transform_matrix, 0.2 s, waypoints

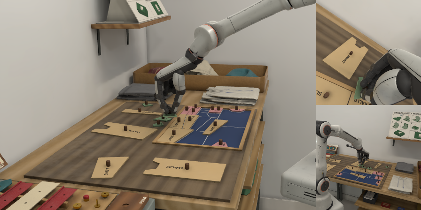R 613 175 82, 1 1 -100, 96 29 1, 2, tips 22 54 177, 33 77 178, 9 79 178, -14 57 90, -31 57 81. Base. Camera -323 1276 503, 65 -71 -27, -75 -66 -3
matrix: -0.295 0.955 0.010 0.613 0.956 0.295 0.012 0.175 0.008 0.013 -1.000 0.082; gripper: 0.002; thumb: 0.022 0.054 0.177; index: 0.033 0.077 0.178; middle: 0.009 0.079 0.178; ring: -0.014 0.057 0.090; little: -0.031 0.057 0.081
base: 0.000 0.000 0.000

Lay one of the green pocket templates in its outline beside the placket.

matrix: -0.253 0.967 0.006 0.611 0.968 0.253 -0.001 0.112 -0.002 0.005 -1.000 0.081; gripper: 0.000; thumb: 0.022 0.057 0.176; index: 0.034 0.076 0.178; middle: 0.009 0.078 0.178; ring: -0.014 0.058 0.090; little: -0.030 0.057 0.080
